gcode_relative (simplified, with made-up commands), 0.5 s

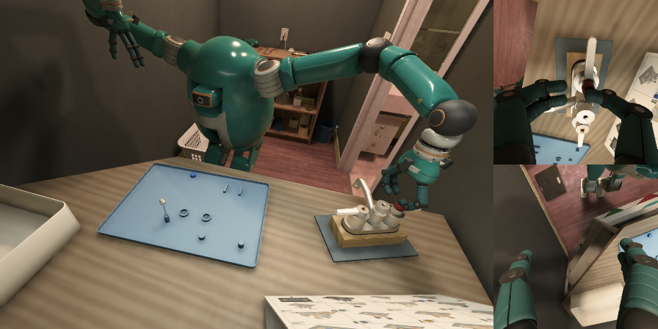R 291 -241 310, 0 1 -100, 0 100 1, 126, tips 0 -75 146, 12 74 147, -12 74 147. L 220 729 134, 0 1 -100, 77 64 1, 23, tips 0 20 129, 12 -19 130, -12 -19 131. Base. Camera 783 594 545, -67 -39 -63, -55 83 7

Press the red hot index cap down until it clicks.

T2 G91 G1 X0.0 Y-0.2 Z-11.1 A0.0 B0.0 C0.0 S23.0
